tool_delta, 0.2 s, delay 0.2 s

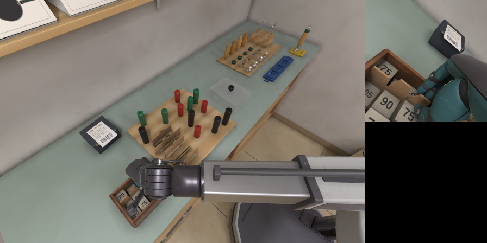R -151 610 179, 0 100 -2, -75 1 66, 14, tips 15 33 122, 24 62 123, 7 62 122, -9 28 74, -18 32 66. Base. Camera 1538, 0 81 59, 100 0 0

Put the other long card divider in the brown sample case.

R476507445499499500505t500498500i500503500m499504500r500501501l500501503 B500500500
